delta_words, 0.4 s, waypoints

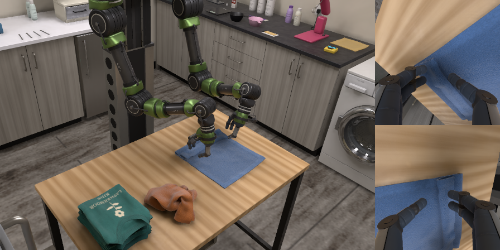R 88 964 1240, -29 91 29, -64 -41 65, 38, tips 0 -28 145, 12 27 147, -12 27 147. L 253 964 1396, -29 91 29, -3 30 -95, 39, tips 0 29 145, 12 -28 147, -12 -27 147. Base. Camera 1851, 3 56 83, 100 -5 0

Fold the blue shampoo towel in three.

R left 1 up 1 away 1 open 1t500500500i500501500m500500500 L left 1 up 1 away 1 open 1t500500500i500500500m500500500 B500500500
